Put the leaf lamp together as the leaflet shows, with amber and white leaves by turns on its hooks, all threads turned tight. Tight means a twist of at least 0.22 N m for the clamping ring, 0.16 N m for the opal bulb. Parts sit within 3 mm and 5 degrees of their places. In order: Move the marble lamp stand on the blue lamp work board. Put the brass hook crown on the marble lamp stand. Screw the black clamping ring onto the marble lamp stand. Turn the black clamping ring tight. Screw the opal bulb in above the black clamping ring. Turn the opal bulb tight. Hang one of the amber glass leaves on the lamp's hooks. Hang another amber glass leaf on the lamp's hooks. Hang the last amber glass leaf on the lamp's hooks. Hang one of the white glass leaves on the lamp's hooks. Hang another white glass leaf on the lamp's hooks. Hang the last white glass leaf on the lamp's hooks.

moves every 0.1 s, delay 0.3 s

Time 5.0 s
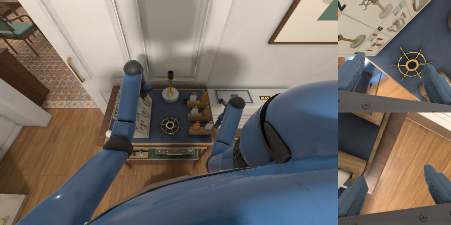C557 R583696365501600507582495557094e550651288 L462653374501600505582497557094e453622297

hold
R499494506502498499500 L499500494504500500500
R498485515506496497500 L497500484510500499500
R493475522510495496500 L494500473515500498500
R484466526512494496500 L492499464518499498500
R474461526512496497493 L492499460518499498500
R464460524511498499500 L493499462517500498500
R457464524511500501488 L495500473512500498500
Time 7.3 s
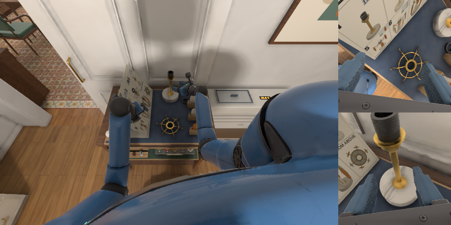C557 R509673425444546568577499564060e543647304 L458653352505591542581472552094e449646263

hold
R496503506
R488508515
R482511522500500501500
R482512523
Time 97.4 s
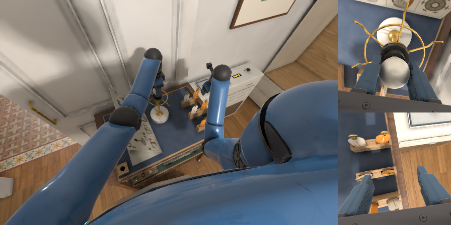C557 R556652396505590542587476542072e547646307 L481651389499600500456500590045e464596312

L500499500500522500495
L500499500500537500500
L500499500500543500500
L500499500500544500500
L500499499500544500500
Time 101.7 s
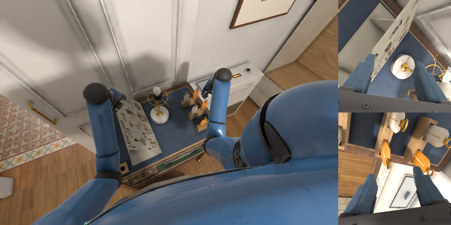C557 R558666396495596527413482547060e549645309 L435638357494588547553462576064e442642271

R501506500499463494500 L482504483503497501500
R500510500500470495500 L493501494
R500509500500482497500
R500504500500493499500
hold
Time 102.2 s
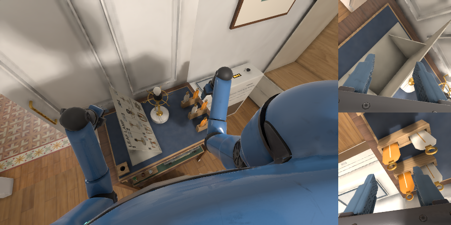C557 R558669395492598520404498473060e550644312 L418641341487584553543456579064e439648255

L500500499
hold
L500500499
hold
R501500500
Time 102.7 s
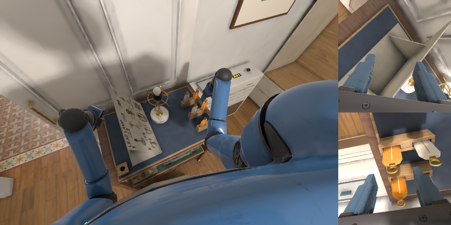C557 R558671395491598519410500457060e550644311 L418641341487584553543457579064e439648255

hold
hold
hold
R500514502
R501528503
R500532502
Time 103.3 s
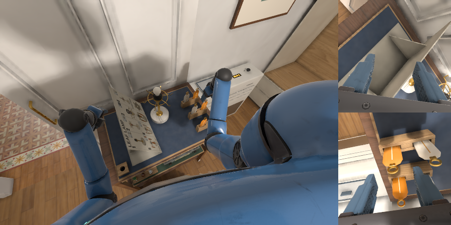C557 R558671395491598519410500457060e550644311 L418641341487584553543457579064e439648255

R500528502500501500500
R500525501
R500522501
R500513500
hold
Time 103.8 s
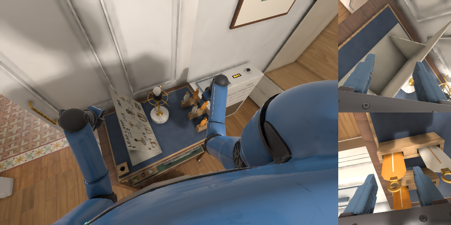C557 R558684396491598519409500458060e550645309 L418641341487584553543457579064e439648255

hold
hold
R500500500500500500471
hold
hold
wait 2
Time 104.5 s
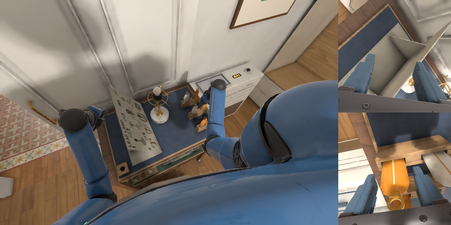C557 R558690397491598519409500458060e550645308 L418641341487584553543457579064e439648255

hold
hold
hold
R500487500
R500473500
R498460500500501500500
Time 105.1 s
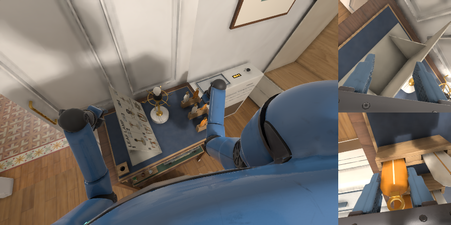C557 R558690397491598519409500458043e550645308 L418641341487584553543457579064e439648255

R493452501501504501500
R481451503505513502500
R468453505509522504500
R459456506510525506500
R456458507509524508500
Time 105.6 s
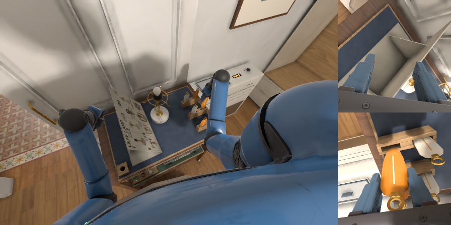C557 R556671397492597521407500463043e550644311 L418641341487584553543457579064e439648255

R454461508508522510500
R452463508506520512500
R450467508504517513500
R448469508502516513500
R446473506500514513500
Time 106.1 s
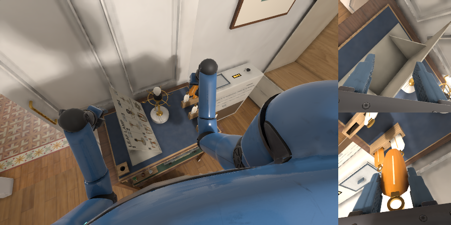C557 R533648401492591541401489506043e542643313 L418641341487584553543457579064e439648255

R444477504498513513500
R442481501497514513500
R441486498495515513500
R441492493493517512500
R442498489492519511500
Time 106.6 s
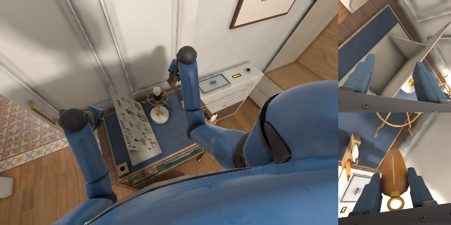C557 R503634404483588544412467533043e531637321 L418641341487584553543457579064e439648255

R444506484492522509500
R447512479491523507500
R451519475491524504500
R456526473490525501500
R464535473489522496500
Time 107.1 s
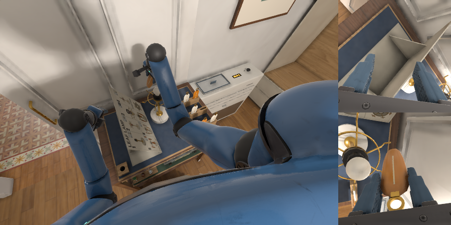C557 R471633398482590538438459567043e515632323 L418641341487584553543457579064e439648255

R473542473488517492500
R487548476487510488500
R500550482487504485500
R509545489488499487500
R513535495491496491500
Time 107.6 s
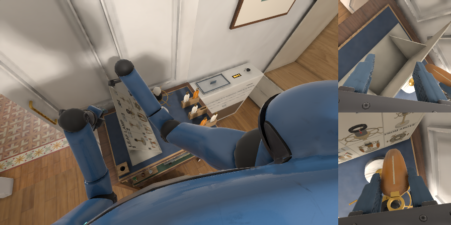C557 R452652384501597523468479592043e502629318 L418641341487584553543457579064e439648255

R510519498495497496500
hold
R501499499
hold
R501500500
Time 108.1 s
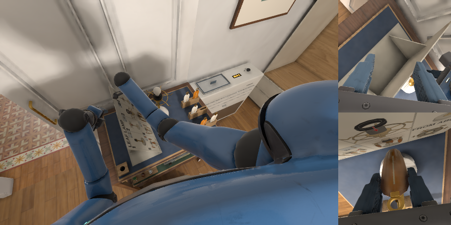C557 R456670379519598507464500593043e499627318 L418641341487584553543457579064e439648255

R504505502
R508509503
R510510503
R508508503
R507507502
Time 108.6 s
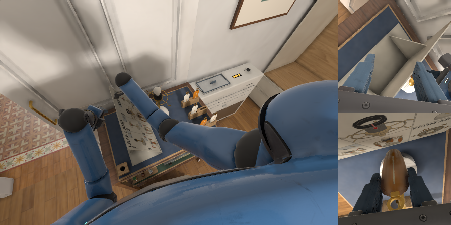C557 R457672380519598507464500593043e500627319 L418641341487584553543457579064e439648255

R507506502
R506506502
R505506502
R503504501
hold
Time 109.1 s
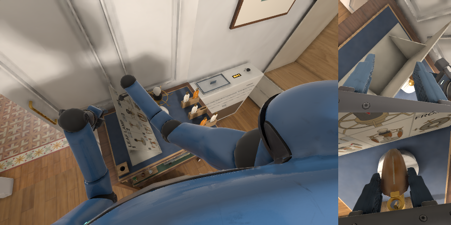C557 R461676381519598507464500593043e503629318 L418641341487584553543457579064e439648255

hold
R500499499500500500517
hold
hold
R500500500
hold
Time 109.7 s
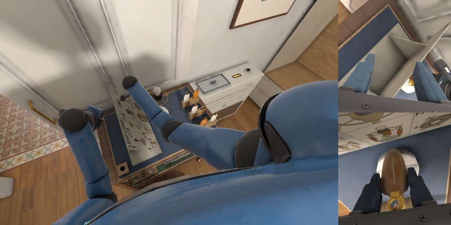C557 R462678382519598507464500593043e504630318 L418641341487584553543457579064e439648255

hold
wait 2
R498488500502500502500
R497475500504499504500
R496463499507498506500
R496456498510496508500
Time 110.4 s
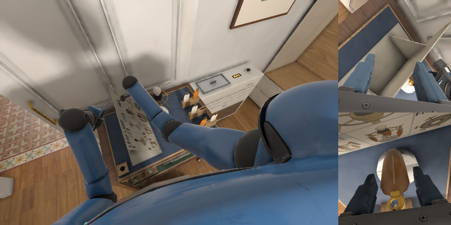C557 R462677382518598508464500593060e504630318 L418641341487584553543457579064e439648255

R502461495514490512500
R510469492518484514500
R521476488518480511500
R536481483514477505500
R548489480509476498500
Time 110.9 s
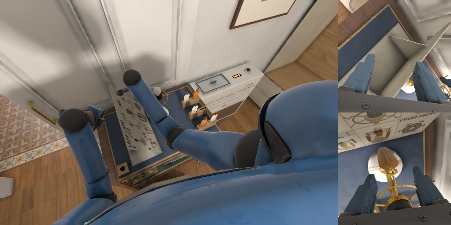C557 R462658380499596528456475586060e508635313 L418641341487584553543457579064e439648255

R553496479505476493500
R555502481503477489500
R556507484502478488500
R556511486501479487500
R557514489501478487500
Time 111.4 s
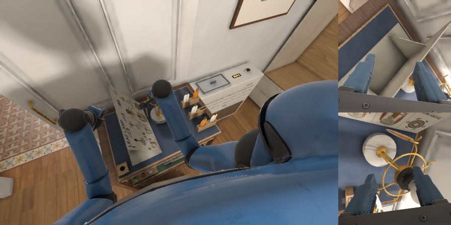C557 R484650371482589541425460553060e527648297 L418641341487584553543457579064e439648255

R557517491502478488500
R557519494503478488500
R556520495503478488500
R555520496502477489500
R555518497502476490500
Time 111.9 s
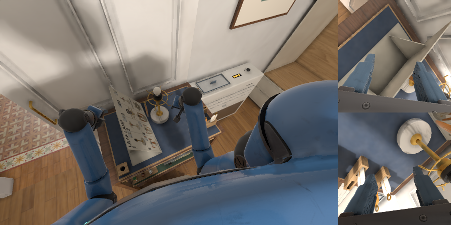C557 R514657365485591538404478516060e540652283 L418641341487584553543456579064e439648255

R554515497502476491500
R549515496501478492500
R540517496501482494500
R527515498500488497500
R513508499500495498500
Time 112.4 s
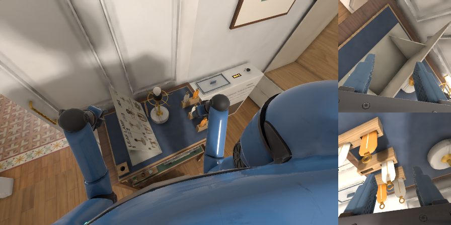C557 R544666363485592536404496471060e544652273 L418641341487584553543456579064e439648255

hold
hold
hold
hold
hold
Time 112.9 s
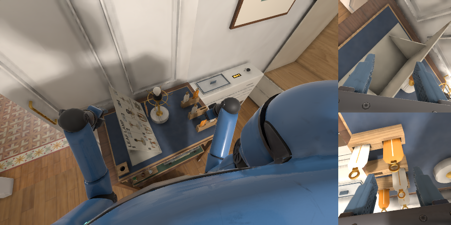C557 R553671362484592534410500457060e543652273 L418641341487584553543457579064e439648255

hold
R500500501
hold
R500500500
hold
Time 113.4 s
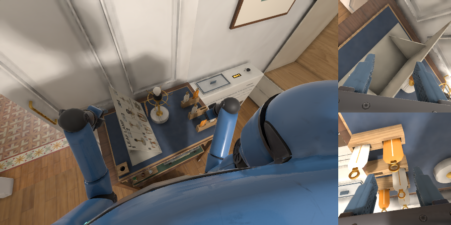C557 R553671362484593534409500458060e543652273 L418641341487584553543457579064e439648255

R500502500
R499513501
R498525502
R498529502
R499528502500501500500
R499525502
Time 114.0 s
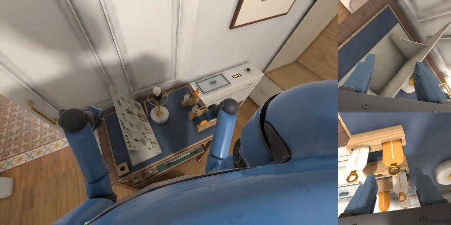C557 R553675363484593534409500458060e543652272 L418641341487584553543457579064e439648255

R499522501
R500514500
hold
hold
hold
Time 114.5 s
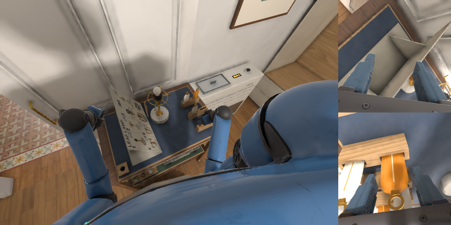C557 R552689364484593534409500458060e542652268 L418641341487584553543457579064e439648255

hold
R500500500500500500471
hold
hold
hold
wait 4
